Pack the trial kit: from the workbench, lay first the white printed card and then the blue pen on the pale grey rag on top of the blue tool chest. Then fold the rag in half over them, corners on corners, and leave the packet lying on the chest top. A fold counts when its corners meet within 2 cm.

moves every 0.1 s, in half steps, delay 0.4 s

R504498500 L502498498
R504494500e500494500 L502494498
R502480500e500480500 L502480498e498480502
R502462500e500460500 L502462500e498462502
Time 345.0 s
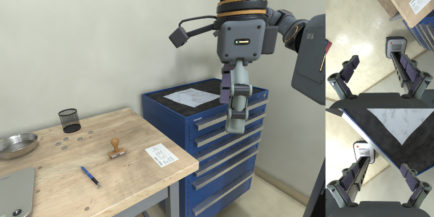C523 R582536470500600500523500597106e655492505 L524536320500600500523500597106e594457283

R502444498e506426490 L502444500e500446504
R504434498e515398480 L504434500e502440506
R504434498e515398478 L504434498e504440506
R504440498e506422488 L504440498e502444504
R502446498e500446498 L502446498e498448502
R500458500e489482516 L500456500e494452498
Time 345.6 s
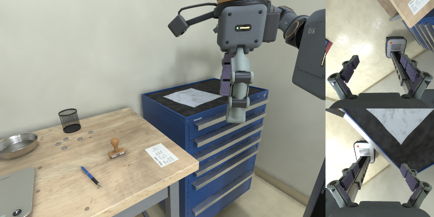C523 R582530471500600500523500597106e655486505 L524531320500600500523500597106e594452283

R500472502e483512523 L500472500e492466496
hold
hold
hold
R506498498
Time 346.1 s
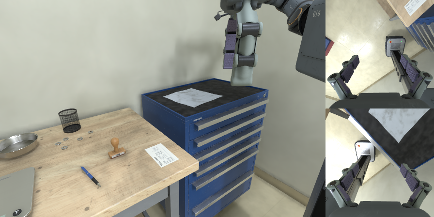C523 R582517470500600500523500597106e655471504 L524517320500600500523500597106e594438283

hold
hold
hold
L500498498502502502500
L498496494502504502500
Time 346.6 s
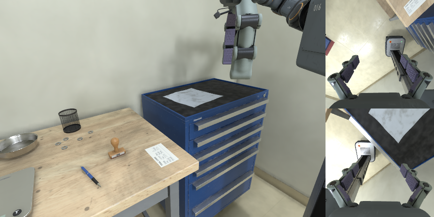C523 R582516470500600500523500597106e654473505 L524517320500600500523500597106e594438283

L496492490504506502500
L495490484506508504500
L491488482508510506500
L487490478508512506500
L483490475508514506500
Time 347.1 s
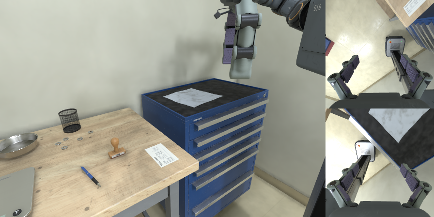C523 R582516471500600500523500597106e654473505 L524517319499600501524499597106e594439281

L481490473510516508500
L479492471512516510500
L477496469514518512500
L475500465514520512500
L473506467514522512500
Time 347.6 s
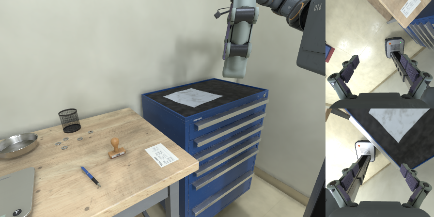C523 R582516470500600500523500597106e654473505 L521515315496600507532495595106e594449272

L473510469514522512500
L471518475514522512500
L469524481514524512500
L466532489514524512500e466616495
L466538499514526512500e460624509
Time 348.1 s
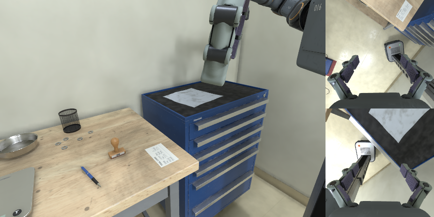C523 R582516470500600500523500597106e654473505 L515514309490598518545489589106e594466263

Re502496498 L466544511516528511500e449638522
L463548525516528511500
L461554539514528508500
L454560552512526508500
L448566564510522508500
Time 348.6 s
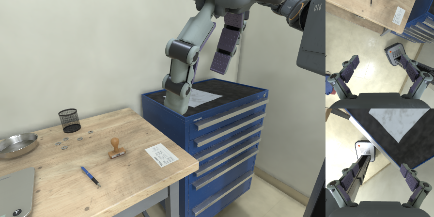C523 R582516470500600500523500597106e655472505 L507521306485593533563484576106e585498260

L441574574506516508500
L437584582
L437592588496502504500
L439598596492496504500
L447598602490494504500
